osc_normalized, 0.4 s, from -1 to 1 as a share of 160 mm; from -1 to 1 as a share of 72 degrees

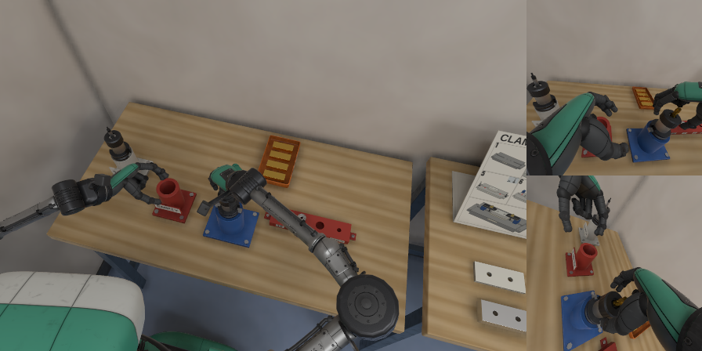R 516 -64 199, 2 0 -100, 67 74 2, 59, tips 14 10 124, 24 83 125, 7 84 125, -10 41 66, -22 39 59. L 481 105 224, 14 -70 -70, -98 -20 0, 62, tips 15 -9 124, 24 -85 125, 6 -85 125, -10 -40 66, -21 -40 60. Base. Camera 93 -269 1046, 51 12 -85, 25 -97 1

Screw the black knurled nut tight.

[-0.004, -0.012, -0.007, -0.013, -0.010, 0.557, -0.22, 0.000, 0.000, 0.000, 0.000, 0.000, 0.000, 0.000, 0.000, 0.000, 0.000, 0.000, 0.000, 0.000, 0.000, 0.000, 0.000, 0.000, 0.000, 0.000, 0.000, 0.000, -0.29, 0.000, 0.000, 0.000, 0.000, 0.000, 0.000, 0.000, 0.000, 0.000, 0.000, 0.000, 0.000, 0.000, 0.000, 0.000, 0.000, 0.000, 0.000]
